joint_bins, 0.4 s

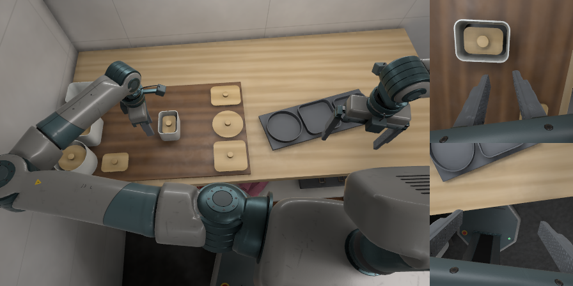R joints 99 24 -76 133 -72 97 -69, 381 -59 225, 0 0 -100, 0 -100 0, 128. L joints 65 99 -68 123 92 -85 -39, 365 559 103, 0 0 -100, -90 -44 0, 38. Torso joints 698. Base. Camera -28 209 922, 42 13 -90, 22 -97 -4

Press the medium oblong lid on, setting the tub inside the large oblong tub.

128 128 128 128 128 128 128 255 131 163 92 118 127 159 88 77 128 128 128 128
